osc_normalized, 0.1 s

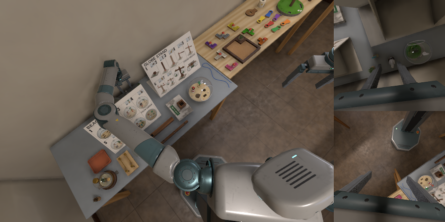R 498 -248 1228, 0 0 -100, 0 100 0, 128. L 604 694 917, -2 -2 -100, -61 79 0, 57. Base. Camera 75 258 1898, 36 12 -93, 10 -99 -9

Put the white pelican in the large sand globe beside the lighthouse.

[0.000, 0.000, 0.000, 0.000, 0.000, 0.000, -1.00, 0.001, 0.004, -0.004, 0.000, 0.000, 0.000, 0.12, 0.000, 0.000, 0.000]
